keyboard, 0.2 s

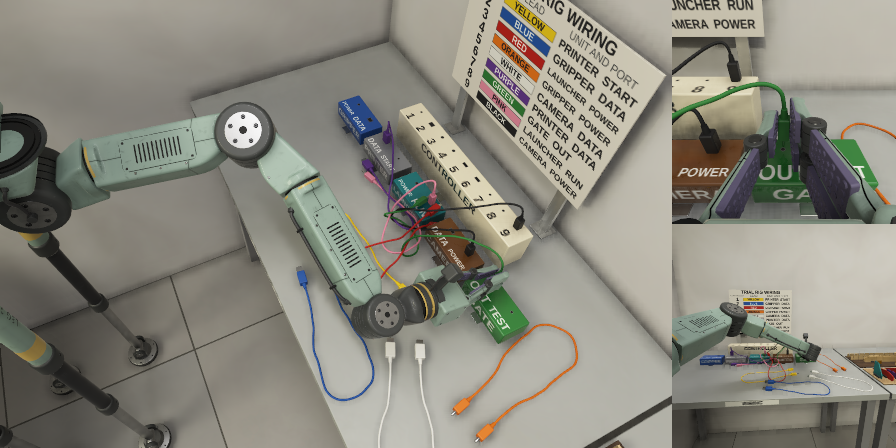R 282 806 446, 88 22 42, 43 1 -90, 11. Base. Camera 896, 0 82 57, 100 0 0

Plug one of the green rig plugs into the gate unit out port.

> d1 x11
